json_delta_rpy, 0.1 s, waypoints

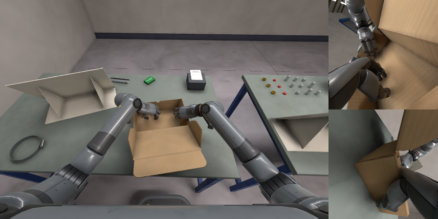R 577 -98 28, 58 18 -79, -18 98 9, 25, tips 14 20 124, 25 64 124, 6 59 124, -14 60 121. L 563 77 21, 22 0 -98, -12 99 -3, 30, tips 17 -24 123, 26 -70 124, 6 -70 125, -15 -70 121. Base. Head 0 52. Camera 118 1 660, 62 0 -79, 0 -100 0

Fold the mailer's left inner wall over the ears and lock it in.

{"right": {"position": {"x": 1.0, "y": 0.5, "z": -18.8}, "rotation": {"roll": 2.1, "pitch": -0.3, "yaw": 2.2}, "grip": 0.00, "thumb": {"thumb_x": 8.0, "thumb_y": 46.1, "thumb_z": -18.0}, "index": {"index_x": -1.1, "index_y": -15.2, "index_z": -5.6}, "middle": {"middle_x": 0.0, "middle_y": -9.0, "middle_z": -4.1}, "ring": {"ring_x": -0.3, "ring_y": -0.1, "ring_z": 0.0}}, "left": {"position": {"x": 2.4, "y": 0.6, "z": -8.9}, "rotation": {"roll": 0.8, "pitch": 0.6, "yaw": 0.0}, "grip": 0.33, "thumb": {"thumb_x": -0.2, "thumb_y": 0.0, "thumb_z": 0.2}, "index": {"index_x": -0.1, "index_y": -3.2, "index_z": 1.3}, "middle": {"middle_x": 0.0, "middle_y": 0.8, "middle_z": -0.1}, "ring": {"ring_x": 0.1, "ring_y": -0.1, "ring_z": 0.0}}, "head": {"pan": -0.2, "tilt": -0.1}}
